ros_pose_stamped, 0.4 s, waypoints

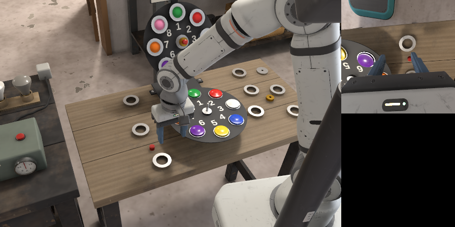R 326 300 108, 1 0 -100, -23 97 -1, 62. Camera -356 446 847, 72 -15 -68, -18 -98 2
pose: {position: {x: 0.3256, y: 0.3000, z: 0.1076}, orientation: {x: -0.113, y: 0.994, z: -0.002, w: 0.004}}
gripper: {position: 0.0618}

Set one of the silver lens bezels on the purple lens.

pose: {position: {x: 0.3143, y: 0.3310, z: 0.0466}, orientation: {x: -0.114, y: 0.994, z: 0.000, w: 0.003}}
gripper: {position: 0.0730}
